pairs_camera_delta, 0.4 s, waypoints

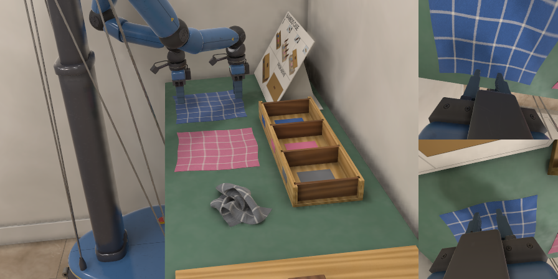R 110 -179 1959, 7 88 47, 8 47 -88, 36. L -108 -158 1951, 7 87 48, 8 47 -88, 36. Base. Camera 825, -7 -88 -47

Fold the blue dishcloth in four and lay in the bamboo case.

R: position x=+3 y=+17 z=+18 rotation rx=+0.4 ry=-1.4 rz=-0.6 | L: position x=-5 y=+20 z=+12 rotation rx=-0.7 ry=-1.5 rz=-0.4 | base forward=+0 left=+0 turn_left=+0.0
